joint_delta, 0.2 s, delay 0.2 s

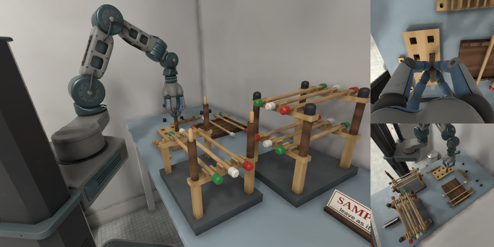R joints -16 62 22 109 0 49 60, 483 -218 127, 0 0 -100, -27 -96 0, 13, tips 0 -16 157, 17 0 157, 0 15 158, -15 0 157. Torso joints 589. Base. Camera -411 -436 431, 91 17 -37, 15 -98 -10

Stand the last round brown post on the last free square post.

R515548369540500592437487t500521487i468500478m500467477r533500477 B500500500
